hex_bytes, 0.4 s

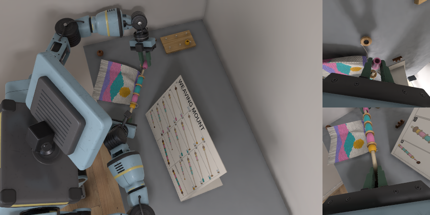R -100 1396 604, 18 71 68, 97 -1 -24, 10. L -27 1377 889, 15 83 -54, 91 -34 -26, 23. Base. Camera 1440, 3 90 43, 100 -3 0

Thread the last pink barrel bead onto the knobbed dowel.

800800800800800800FFF70681981B8077EC7F0FF4800800800
